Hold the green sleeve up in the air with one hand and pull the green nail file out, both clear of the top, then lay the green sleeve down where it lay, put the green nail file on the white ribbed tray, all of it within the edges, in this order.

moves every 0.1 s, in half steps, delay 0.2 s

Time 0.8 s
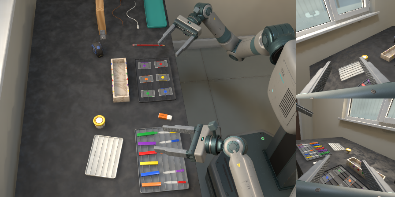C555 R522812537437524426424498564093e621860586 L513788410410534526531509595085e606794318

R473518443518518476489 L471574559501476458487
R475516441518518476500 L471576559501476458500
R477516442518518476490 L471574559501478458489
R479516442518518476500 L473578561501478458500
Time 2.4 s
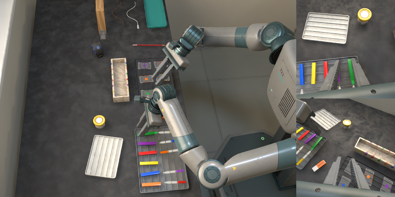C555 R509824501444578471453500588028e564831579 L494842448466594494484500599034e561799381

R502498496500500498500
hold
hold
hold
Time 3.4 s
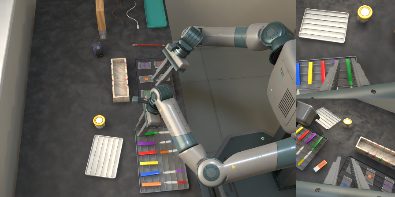C555 R510824500446579472454500589028e561829578 L494844449468595494482500598034e561801383

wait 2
L502510502
L502524504498500500500
L502540508
L500546508
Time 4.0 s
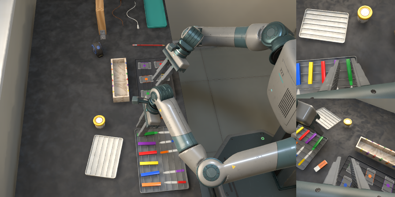C555 R510823499446579472454500589028e561828578 L494844449468595494482500598034e561801383

L500544506
L500536502
L502524500
L502514500
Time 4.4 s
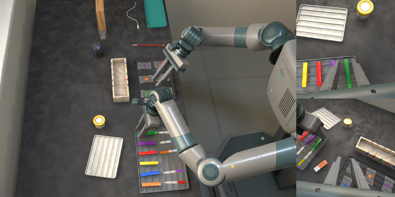C555 R510824499446579472454500589028e561828578 L494850450468595493482501598034e561804385

hold
hold
hold
L502498498500500500466
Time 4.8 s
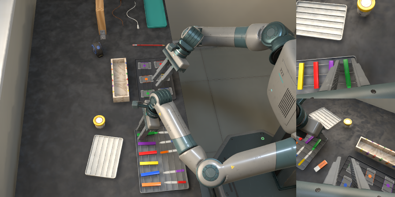C555 R510823499446579472454500589028e561828578 L493855450468595493482501598034e562806385

hold
hold
hold
hold
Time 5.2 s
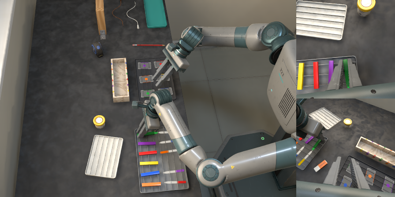C555 R510823499446579472454500589028e561828578 L493855450468595493482501598013e562806385

hold
R502498490e498496500 L502488500
R502500482e492490498 L502476500
R501502468e484480496 L498454498502498500500
R501504458e478474492 L492438496502492498500
R501504444e468468483 L474424491504482492500
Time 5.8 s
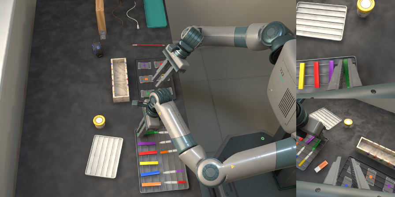C555 R510824498446579472454500589028e560828578 L493853450468595493482501598013e562805385

R501506432e463470473 L460420487504470486500
R502508420e457466461 L450426487506464484500
R500510408e451460453 L452440487506464486500
R500510394e443448445 L462454487504470488500
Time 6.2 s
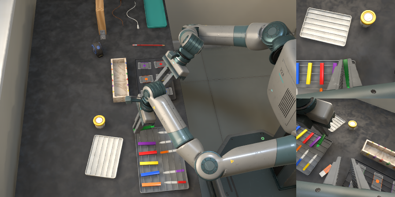C555 R510825489445579472454500589028e556823575 L489841449474596492472500596013e559798389

R496512386e441442437 L472468489502478492500
R492512390e447456427 L484480494502486496500
R484512402e462480425
R476510423e475496437
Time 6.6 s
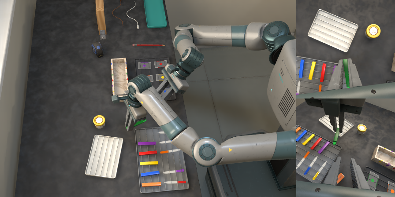C555 R509827472445579472454500589028e547815566 L482834447483598491456500590013e556789398

R471506447
R479502472500500502500
R490500486
hold
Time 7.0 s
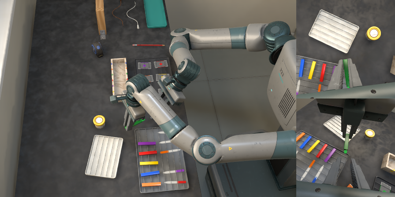C555 R505829461446579472454500589028e541812555 L481834447483598491454500589013e556787399

hold
R502498498
hold
R498498496
R490500492
R480500486
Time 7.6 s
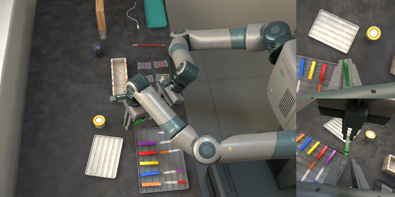C555 R503829459445579472454500589028e541813554 L481834447483598491454500589013e556787399

R472502481
R472502481
R476502484
R482500488498500502500
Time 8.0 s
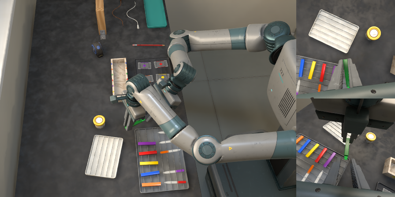C555 R500830457445579472454500589028e540812552 L481834447483598491454500589013e556787399

R488500492
R494500496
hold
hold
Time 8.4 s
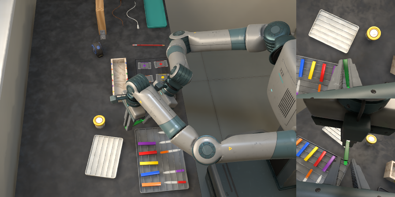C555 R497830455445578472454500589028e540813551 L481834447483598491454500589013e556787399

hold
R502498498500500500472
hold
hold
hold
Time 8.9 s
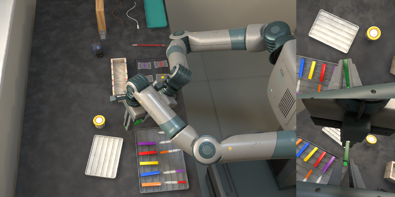C555 R496831455445578471454500589009e540813551 L481834447483598491454500589013e556787399

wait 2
R508496502
R516494506
R530492515
R544490521
R555490527
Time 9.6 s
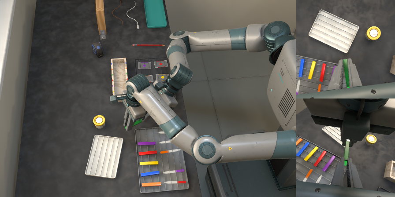C555 R497830456445578471454500589009e540813551 L481834447483598491454500589013e556787399

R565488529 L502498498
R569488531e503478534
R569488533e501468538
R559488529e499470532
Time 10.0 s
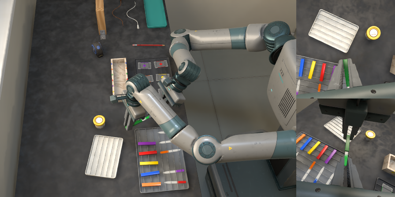C555 R506829460444578471454500589009e541813555 L481833447483598491454500589013e556787399

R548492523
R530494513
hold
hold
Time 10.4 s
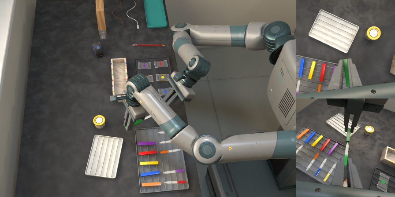C555 R515827465444578471454500589009e542809560 L481834447483598491454500589013e556788399

hold
hold
R502498506 L508502500500504502500
R500498516 L516510500498508504500
R495498528 L524518502498514506500
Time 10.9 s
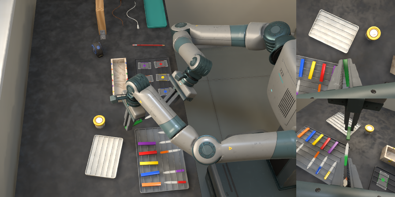C555 R516827465445578471454500589009e542809560 L481833447483598491454500589013e556787399

R493498536 L532526505496520508500
R493498542 L538534507496526510500
R491498548 L544544507494530512500
R491498552 L546550509496530512500
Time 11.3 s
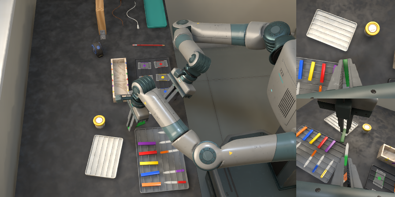C555 R515827470445578471454500589009e543809565 L485837448478597491462500593013e557791395

R491498552 L544556509496528510500
R491496554 L534556507498520508500
R491498552 L524554504498514504500
R491498550 L514548500
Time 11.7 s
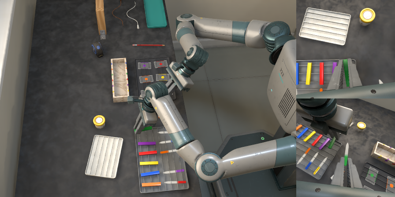C555 R514827477445578471454500589009e548808574 L491844449471595492476501597013e559799388

R491498544 L508538500
R493496536 L506526498500502502500
R495498528 L504514498
hold
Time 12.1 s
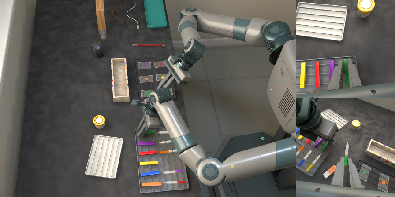C555 R511827487445578471454500589009e553806583 L494853450469595493482501598013e561805385

R500498508
hold
hold
hold
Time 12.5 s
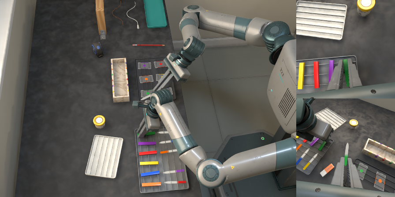C555 R511827490445578471454500589009e555805587 L494854450468595493483501598013e562806385

L502498498500500500512
hold
hold
L502498500
L502496500
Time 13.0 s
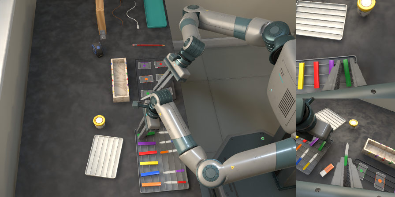C555 R511827490445578471454500589009e555805587 L494855450468595493483501598025e562806385

L502490500
R502498496 L502478498500500500503
R496500488 L502458498
R486504476 L504438492500502500509
R473508459500500502500 L513422468500504500500
R459512441e469518447 L525418441500508500510
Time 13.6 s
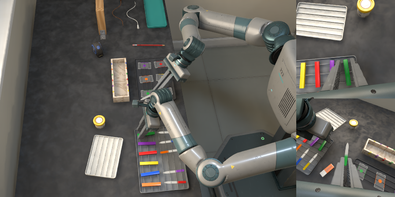C555 R511828489445578471454500589009e555805587 L494853450468595493483501598028e561804385

R444518421500500504500e461522429 L534426413500512502500
R432522405498500504500e458522411 L542444395502516502510
R426524396498500506500 L544454385500518502500e543476377
R422524392498502506500 L548460381500518502509e551466371
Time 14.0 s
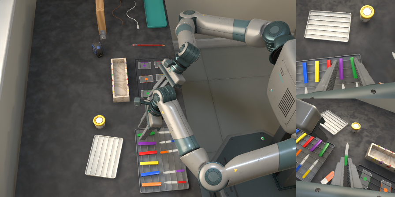C555 R505829483445578471454500589009e550808578 L496841445468594494485501599047e562799377

R422524390498502506500 L548462383500518500500e554466379
R420524392498502506500 L548464389500518500504e560476387
R420526392496500506500 L540470405500514500500e554482409
R420526392496500506500 L532476427500510500500
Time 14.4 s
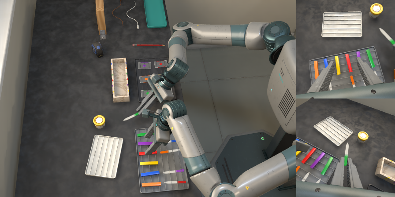C555 R491834464443577471455500589009e543811562 L503833424465594498497501600066e570794356

R420526392496500506500 L519484456500506500500
R422526394498500506500
R426528400498500506500
R436530413498500506500
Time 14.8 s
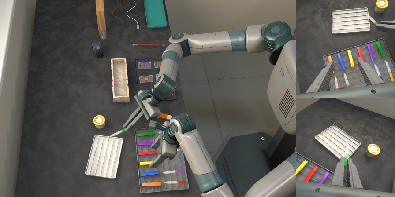C555 R478839446441575470455501589009e539814545 L509828411465594501503500600070e578791343

R451540435 L504498500
R469548457
R484550478
R494546492498500502500
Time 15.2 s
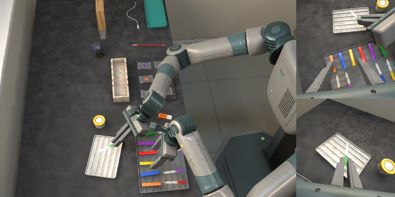C555 R467844431440574469455500589009e537814529 L509828410465594501504501600070e578791342

R498532498
R500520500
hold
hold
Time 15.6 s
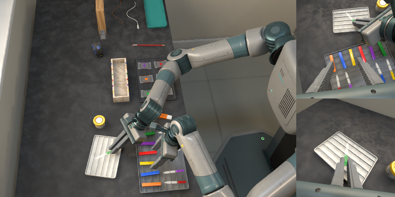C555 R464852428439573469455500589009e538818526 L509828410465594501504501600070e578791342

hold
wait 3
R502498504 L500498504
hold
hold
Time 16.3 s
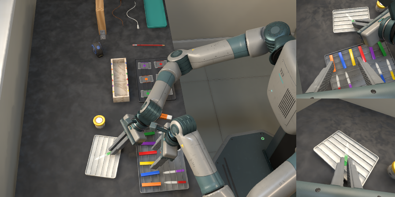C555 R464854428439573469455500589009e539819526 L509828410465594501504501600070e578791342

hold
hold
R502498502500502500510
R502498502500502500507
R502498500500500500500
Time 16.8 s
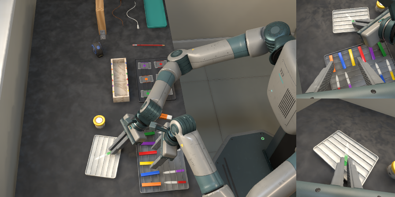C555 R464854428439573469455500589009e539819527 L509828410465594501504501600070e578791343

hold
R502496500500500500503
R502488502
R502478502500500500510
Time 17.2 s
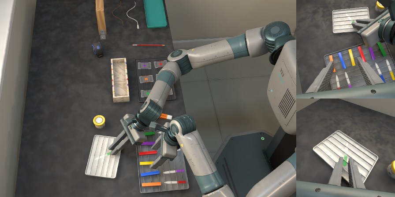C555 R464854428439573469455500589016e539819526 L509828410465594501504501600070e578791343

R506460504502500498500
R510444506504498494517
R522428510508498486500
R534422517512496478516
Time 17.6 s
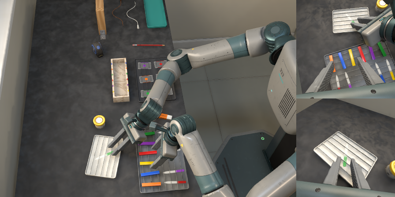C555 R464851429439573469455500589029e538817526 L509828410465594501504501600070e578791343

R544420521515496472500
R547424525517494468508
R544436523515496472500
R536448519512496476500
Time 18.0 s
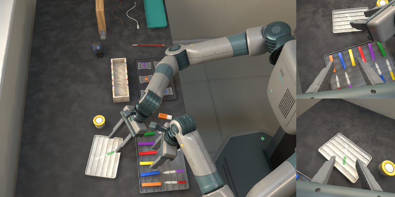C555 R468841430445579472454500589062e535808525 L509828410465594501504501600070e578791343

R524468512
hold
hold
hold
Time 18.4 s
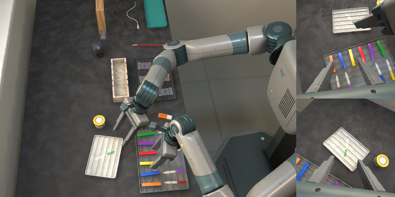C555 R474831434459588477452500588070e532800523 L509828410465594501504501600070e578791343

hold
hold
hold
hold
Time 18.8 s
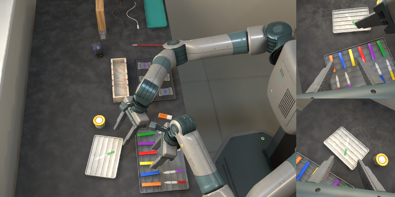C555 R475830434460589478452500588070e532799523 L509828410465594501504501600070e578791343

hold
hold
hold
hold
